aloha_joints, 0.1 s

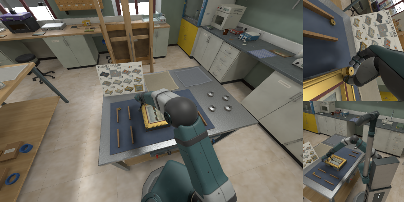R joints -62 48 86 4 -30, 389 604 92, 33 -2 -94, 9 100 1, 34, tips 16 22 125, 24 71 125, 6 72 125. Torso joints 690. Base. Head 36 51. Camera 1 218 776, 51 37 -78, 59 -81 0
[-1.077, 0.844, 1.493, 0.076, -0.517, 0.36, 0.016, 0.022, 0.125, 0.024, 0.071, 0.125, 0.006, 0.072, 0.125, 0.690, 0.000, 0.000, 0.000, 0.627, 0.891]

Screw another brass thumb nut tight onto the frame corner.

[-1.082, 0.843, 1.504, 0.053, -0.602, 0.35, 0.015, 0.022, 0.125, 0.023, 0.072, 0.125, 0.005, 0.072, 0.125, 0.690, 0.000, 0.000, 0.000, 0.629, 0.891]
